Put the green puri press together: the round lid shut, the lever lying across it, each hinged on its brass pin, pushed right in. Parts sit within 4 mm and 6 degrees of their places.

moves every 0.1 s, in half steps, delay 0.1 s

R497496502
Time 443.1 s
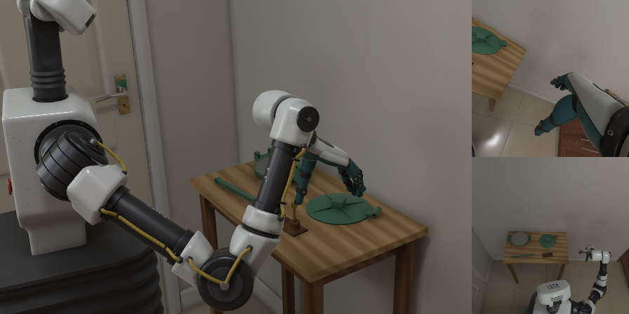C523 R540640515500600500594500534096t515488623i521606624m504606625r487607622l472604602e491653466

hold
R500496504502500499500
R503498508504502500500
R502498511509504499500
R505498516511506498500
R509498518515506498500
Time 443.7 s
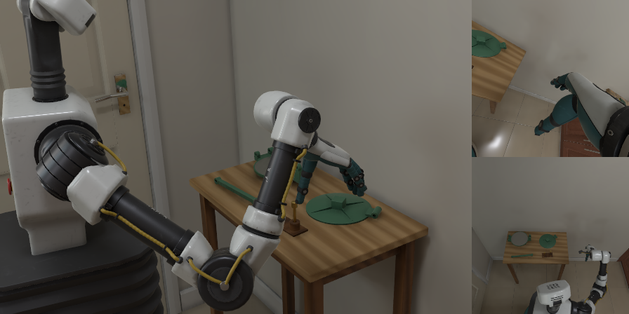C523 R541640516500600504595498532096t515488623i521606624m504606625r487607622l472604602e490653466

R512500523521508499500
R513498525523510500500
R514496529525512499500
R516496533529512498500
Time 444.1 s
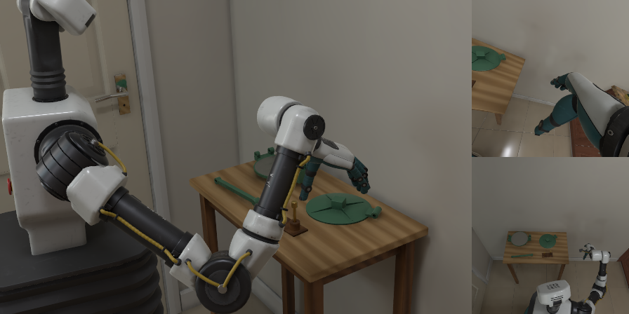C523 R544640521502598517596494526096t515488623i521606624m504606625r487607622l472604602e489655466

R518496536535514499500
R519494535539516502500
R519492538543516504500
R521488537545516505500
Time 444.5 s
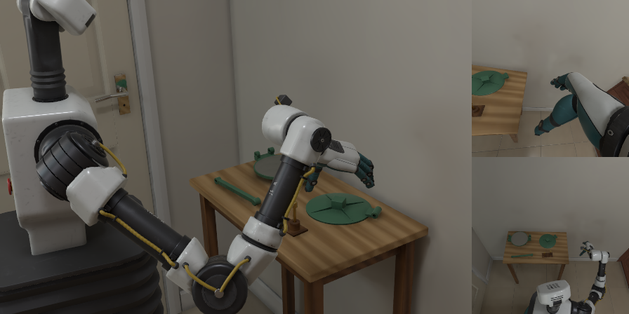C523 R548640529504591541598489514096t515488623i521606624m504606625r487607622l472604602e487657466

R522486538551518506500
R522482536555520508500
R523480533557520512500
R524478527561520514500
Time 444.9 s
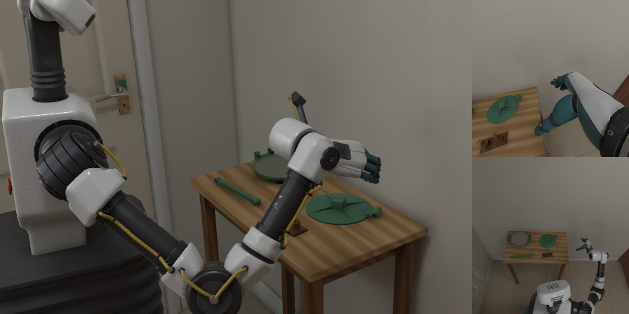C523 R554637538507571570600493497096t515488623i521606624m504606625r487607622l472604602e484661466

R525476522563520515500
R525476513567520517500
R526474505573522518500
R528474496575522522500
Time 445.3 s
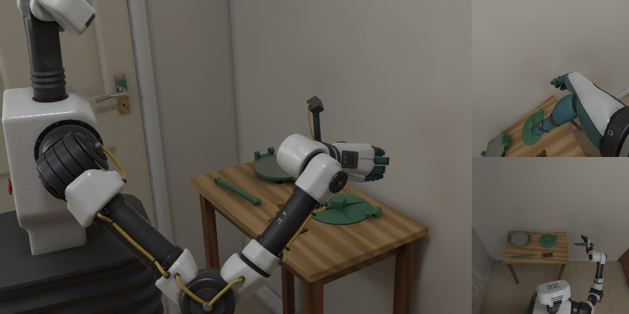C523 R560631543513534593598510483096t515488623i521606624m504606625r487607622l472604602e481664466

R529474486578520522500
R530478477580518523500
R530482465583518524500
R528480454585518523500
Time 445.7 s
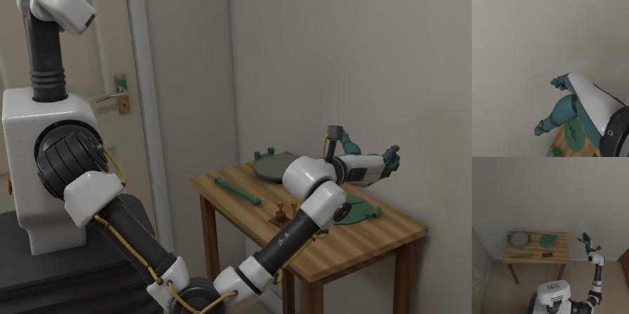C523 R567624540525482595591537482096t515488623i521606624m504606625r487607622l472604602e476669466

R523472446592514523500
R517460440599510519500
R514456432605506517500
R511460423608504515500e488512519
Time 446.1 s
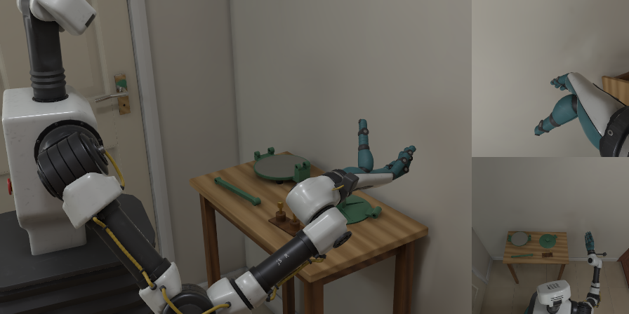C523 R573617528541434562582556506096t515488623i521606624m504606625r487607622l472604602e471672467

R510472414610504514500e489512516
R506486407610504510500e490512518
R504504404609502508500
R501524403608504503500
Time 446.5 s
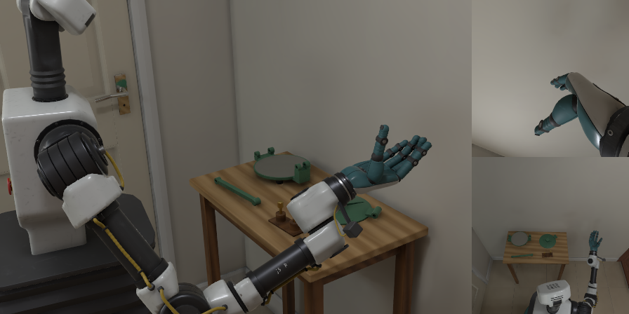C523 R577611507550414497577543546096t515488623i521606624m504606625r487607622l472604602e469675471

R499538404606506500500
R494548412605506498500
R491550418609506493500
R489542434614506486500
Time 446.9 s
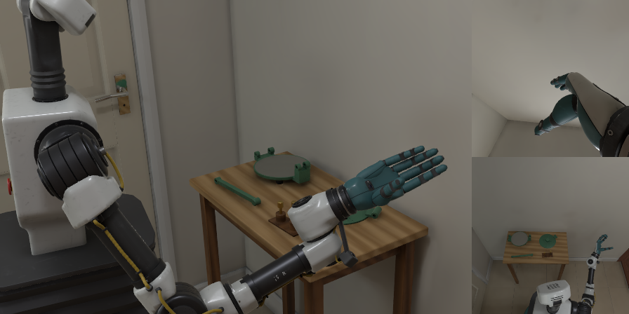C523 R578620483551442436578500562096t515488623i521606624m504606625r487607622l472604602e467677474

R489532452618504481500
R491528475618502478500
R495532492618504478500
R496536509613506481500
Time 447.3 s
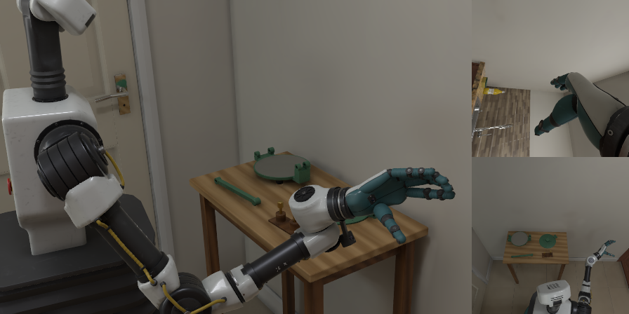C523 R576632471546506412576446536096t515488623i521606624m504606625r487607622l472604602e468677483

R497540521604510485500
R496548524590514493500
R494554520573516504500
R491556515557518512500
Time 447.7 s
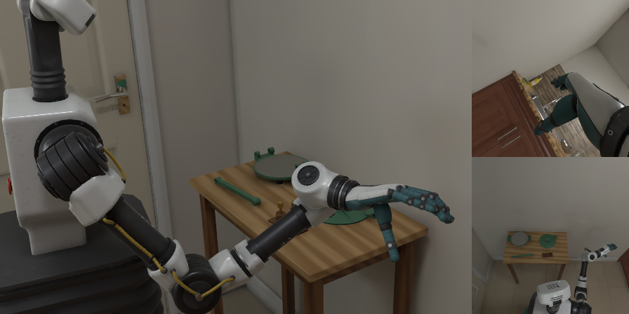C523 R576644474544562435570431481096t515488623i521606624m504606625r487607622l472604602e473674494

R487554513546518514500
R483552515538518516500
R482546516535518518500
R480540517530518519500
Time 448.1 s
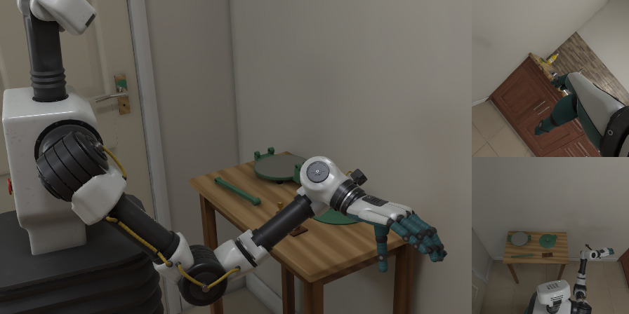C523 R573658478530586458571451450096t515488623i521606624m504606625r487607622l472604602e475672497

R480536517527516516500
R481530519523514514500
R483524518520512513500
R483520515517510513500
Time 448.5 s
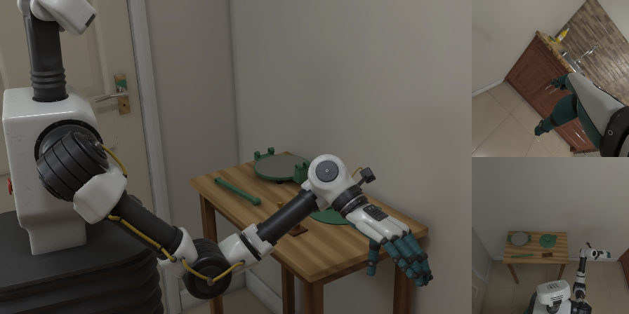C523 R569667482515596475569472433096t515488623i521606624m504606625r487607622l472604602e477670499

R485516514514508510500
R487510513510506508500
R490506511509506506500
R491504508506504506500
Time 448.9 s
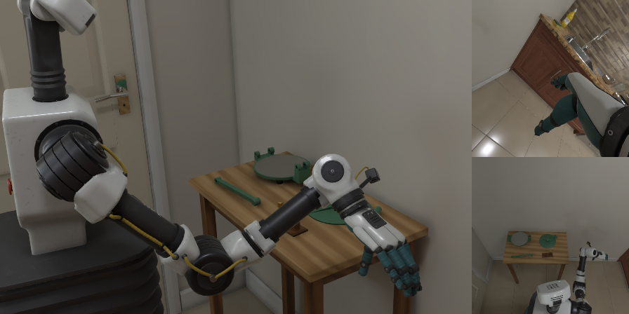C523 R566672485506599484566484427096t515488623i521606624m504606625r487607622l472604602e478668500

hold
hold
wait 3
R496494500
R494492501
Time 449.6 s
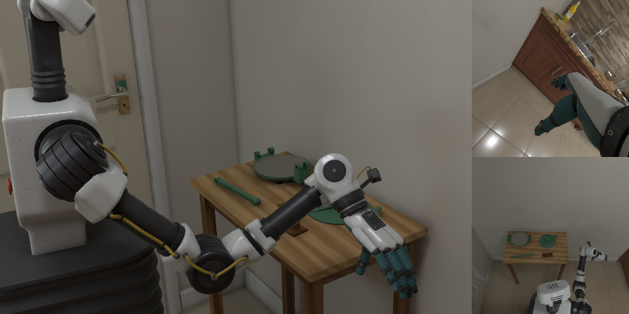C523 R565673486503599487565488425096t515488623i521606624m504606625r487607622l472604602e479668501

hold
hold
hold
B501502503
R498496501 B506509513
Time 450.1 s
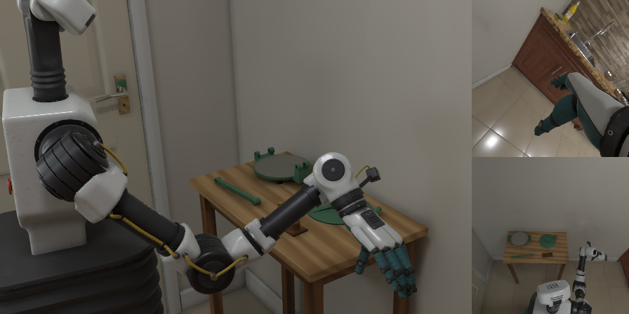C523 R564672486503599487565488425096t515488623i521606624m504606625r487607622l472604602e479668501

B514520528
B521531543
B526539555
B529545563
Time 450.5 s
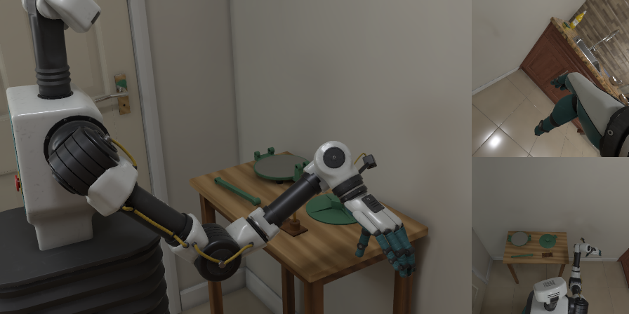C523 R569672508504599488571488431096t515488623i521606624m504606625r487607622l472604602e483668517

B531549568
B532550569
B530547565
B526542559
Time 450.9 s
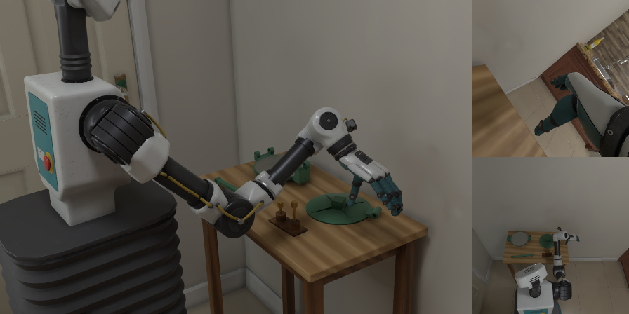C523 R575672568506599488584488446096t515488623i521606624m504606625r487607622l472604602e488668557

B522535549
R497496495 B516525535
B510514520
hold
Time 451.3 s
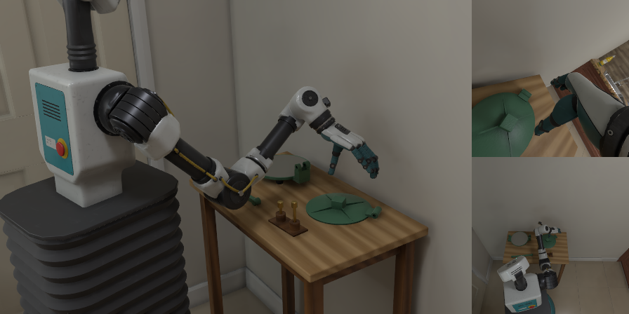C523 R570672611508599489591488460096t515488623i521606624m504606625r487607622l472604602e487668587

hold
hold
hold
hold
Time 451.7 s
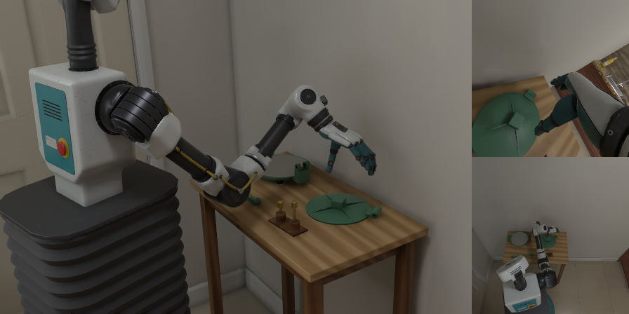C523 R570672613508599489591488461096t515488623i521606624m504606625r487607622l472604602e486668589

hold
hold
hold
R497496499
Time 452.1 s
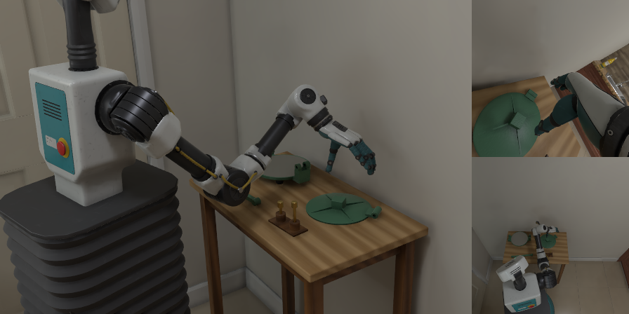C523 R570672614508599489591488461096t515488623i521606624m504606625r487607622l472604602e486668590

Rr500499500
Ri501500500m501500500r500482501l500494503
Ri502500500r501452490l503467506
Ri502500500m502500500r502437461l507440489
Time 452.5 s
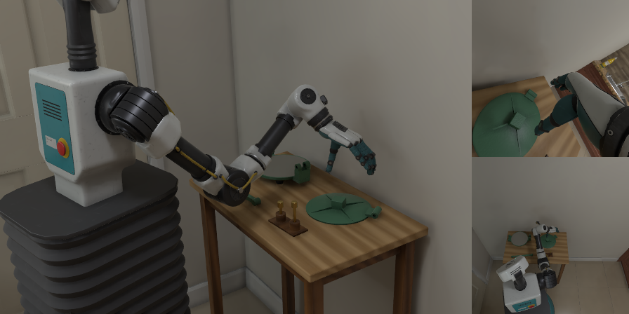C523 R570672614508599489591488461096t515488623i521606624m504606625r487602622l472603603e486668590

Rr502456449l507443460
Rr501482460l503470455
Rl500495471
Rr501500496l500502489
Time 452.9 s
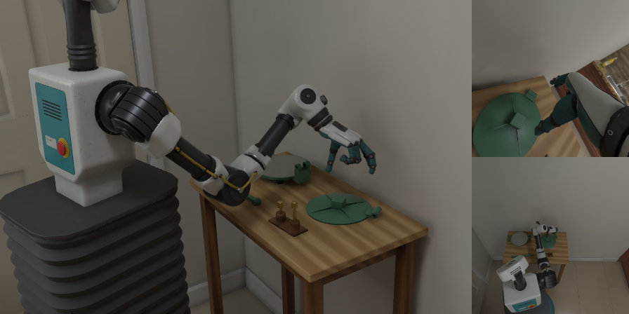C523 R570672614508599489591488461096t515488623i523606624m506606625r490540574l479537572e486668590

R497498499t500504501i501494501m500495500r501500495l501500495
R493508504503502501500t500512501i501485501m500488500
R487522510t500511501i500486501m500488500r500500497
R482538516506504501500t500513500i500489500m500488500
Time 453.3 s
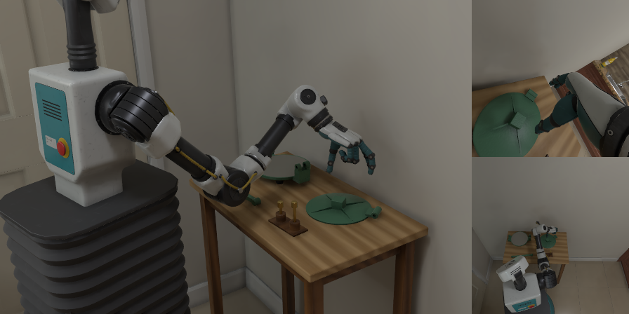C523 R569673614508599490591489460092t515493624i524598626m506601625r490540567l479539560e486668590

R477548519508506502500t500512500i500489500m500488500
R477550519508506502500t500513500i500489500m500488500
R478548518507506500500t500504500i500499500m500499500
R483536515506506501500t500515499i499495499m500494499r500500498l500501499
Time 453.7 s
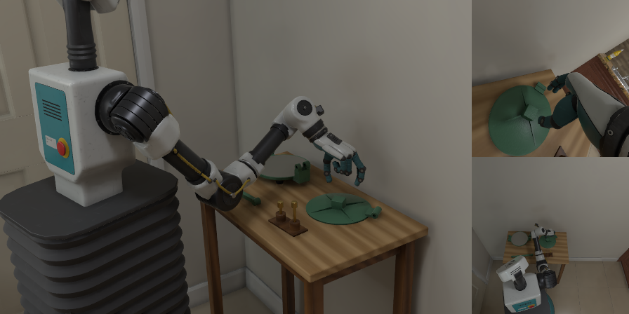C523 R565683618506600494590492456060t515509624i524582626m506585625r490540566l479539559e481671590

R486526511t500501500i500498500m500498500r499500500l500501500
R492510505t501514499i499491499m500491499r500500498l500500499
R496502500502500499500t500497500i501500500m500498500r500500501l500500501
hold
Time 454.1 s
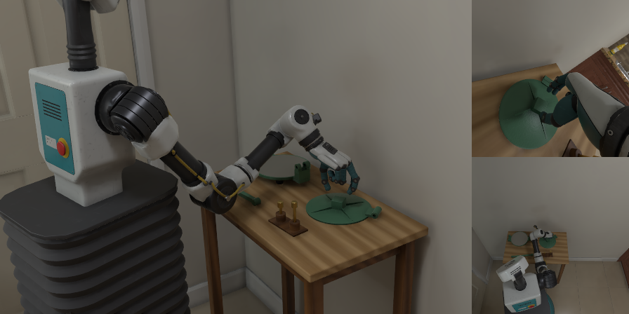C523 R563690620505600497588494454048t515517624i523578625m506580625r490540566l479540559e478673590

Rl500500501
R498498501i500501500
R498510501
R497526499
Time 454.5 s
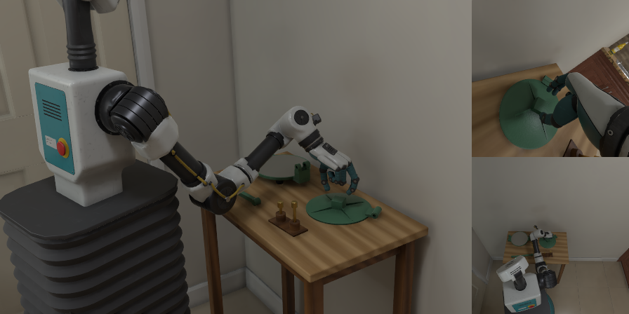C523 R563690620506600497588494454050t515514624i524579625m506579625r490540566l479539560e477673590

R497534499
R497534499
R498530501500500500500
R497526499
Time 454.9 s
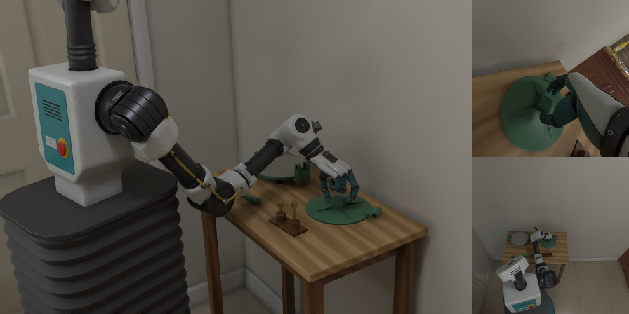C523 R563697620506600497588494454050t515514624i524579625m506580625r490540566l479539560e476675588

R497514499
hold
hold
Rt500505500i500496500m500496500
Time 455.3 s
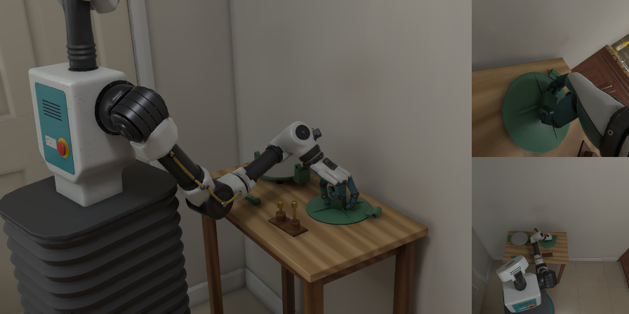C523 R563701620505600497588494454050t515514624i524579625m506580625r490540566l479539560e475675587

Rt500512500i500488500m500489500
Rt500512500m500489500
Rt500511500i500488500m500489500
Rt500503500i500497500m500492500
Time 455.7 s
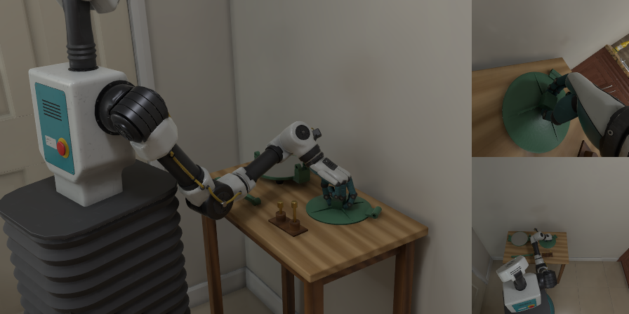C523 R563701620505600497588494454031t515524624i524570625m506570625r490540566l479539560e475675587

Rt501510497i499495498m500496498r500500499l500500499
Rt502524492i498489496m500491495r500500497l500500497
Rt504536486i497483495m499485493l501500497
Rt503534487i498483495r500500497
Rt504534487i498481495m499483494r500500497l501501498
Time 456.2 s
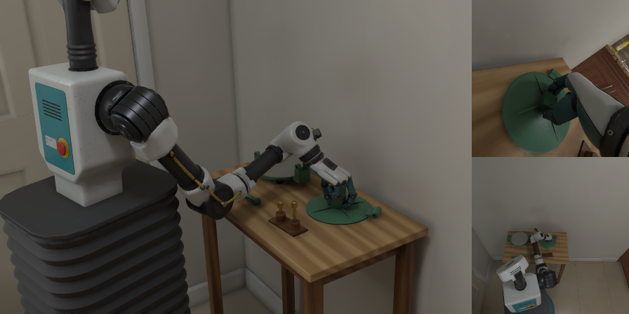C523 R563701620505600497588494454028t515526624i524569625m506569625r490540564l478539557e475675587

Ri498481494m500483493r500500497l501501498
Rr500500497l500500498
Rr500500497l500500498
R498494501
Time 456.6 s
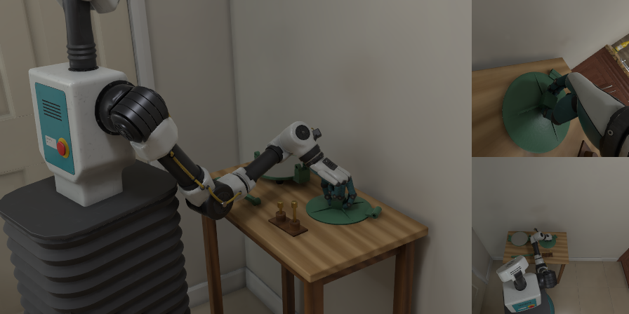C523 R563701620505600497588494454028t515526624i524568625m506569625r490540560l479540554e475675587

R498486501r500501497l500501498
R498474501500500500500
R497456502
R497440502501498497500r499501499l500501499
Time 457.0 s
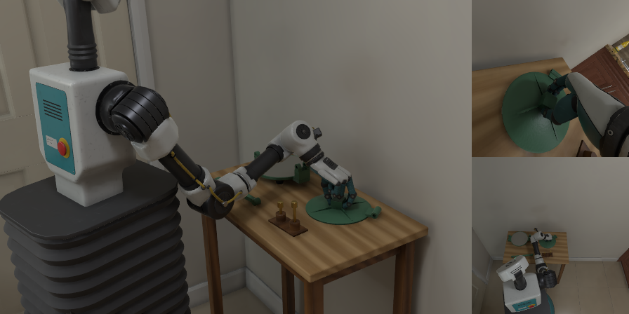C523 R563700620504600497589495454028t515525624i524568625m506568625r490541557l479541552e476675588

R492438510501488497500
R486438518499478498500
R482446528501470497500t503535486r500502499l500500499
R482450532501466497500
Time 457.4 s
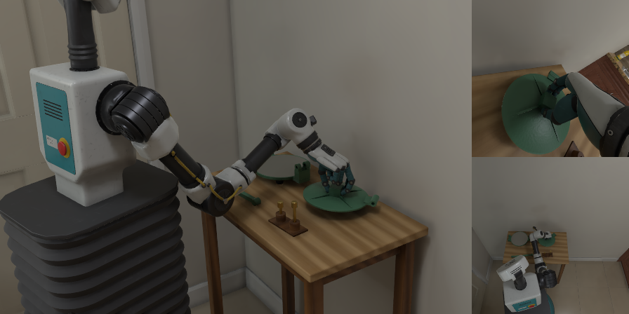C523 R561690623505600498593494464028t515525624i524568625m506568625r490541557l478542551e475674590

R481458533499464498500
R481458533501462497500
R479460534501462497500
R479462534501462497500
